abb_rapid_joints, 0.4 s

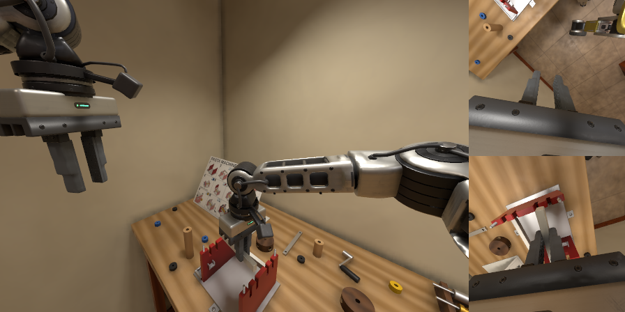R joints 108 16 -107 89 -73 79 31, 454 -33 1019, 0 0 -100, -60 80 0, 11. L joints 142 46 -103 97 -51 109 -46, 360 215 1268, 0 0 -100, -98 18 -1, 24. Torso joints 443. Base. Head -2 15. Camera 133 -3 1365, 96 -3 -26, -3 -100 0
T_ROB_R: MoveAbsJ [107.6,16.4,-107.5,88.8,-72.8,78.5,31.3], vmax, fine, tool0;
T_ROB_R: g_MoveTo 10.8;
T_ROB_L: MoveAbsJ [142.0,46.0,-103.3,97.4,-50.9,109.4,-46.1], vmax, fine, tool0;
T_ROB_L: g_MoveTo 23.8;
Set_torso [443.3];
Set_base [0.0,0.0,0.0];
Set_head [-1.5,15.3];

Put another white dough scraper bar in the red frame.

T_ROB_R: MoveAbsJ [103.3,11.7,-107.9,85.5,-75.3,76.1,26.1], vmax, fine, tool0;
T_ROB_R: g_MoveTo 0.4;
